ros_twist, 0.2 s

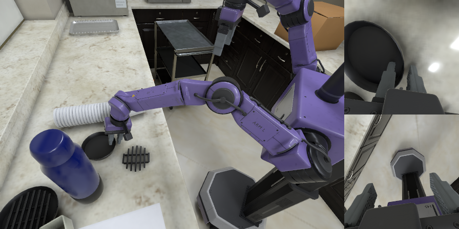R 424 22 372, 0 1 -100, -1 -100 -1, 94. L 675 386 22, 18 23 -96, -59 -75 -29, 23. Camera 302 627 636, 29 -61 -74, -86 -50 7

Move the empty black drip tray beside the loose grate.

right_twist: {linear: {x: 0.000, y: 0.000, z: 0.000}, angular: {x: 0.00, y: 0.00, z: 0.00}}
right_gripper: {position: 0.094}
left_twist: {linear: {x: 0.002, y: -0.001, z: -0.001}, angular: {x: -0.03, y: -0.03, z: 0.00}}
left_gripper: {position: 0.000}
